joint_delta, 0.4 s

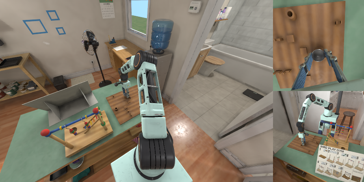R joints 29 60 26 77 -29 50 -98, 607 -136 56, -1 0 -100, 98 22 -1, 48. Torso joints 411. Base. Camera -10 94 750, 61 -36 -70, -50 -87 0

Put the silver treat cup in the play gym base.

R497481507498508521501489 B500500500
